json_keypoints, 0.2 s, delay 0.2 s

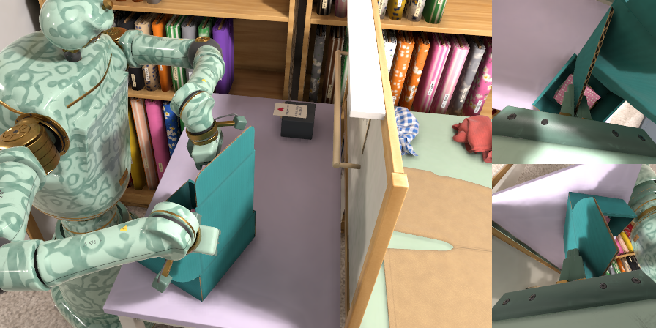R 486 -340 248, 2 57 -82, -100 3 0, 0. L 484 -128 231, 24 2 -97, 8 -100 0, 3. Base. Camera 671 -868 944, -12 74 -66, 99 17 0
{"right": {"points": [483.9, -408.1, 346.4, 496.3, -340.3, 247.6, 476.3, -339.7, 247.5]}, "left": {"points": [454.6, -130.3, 347.4, 484.6, -139.2, 231.0, 482.8, -116.4, 231.0]}, "base": [0.0, 0.0, 0.000]}

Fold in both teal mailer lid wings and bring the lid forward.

{"right": {"points": [480.1, -416.2, 371.6, 501.7, -355.3, 269.0, 466.8, -352.5, 269.3]}, "left": {"points": [454.8, -129.9, 347.8, 484.9, -139.6, 231.4, 482.9, -115.8, 231.4]}}
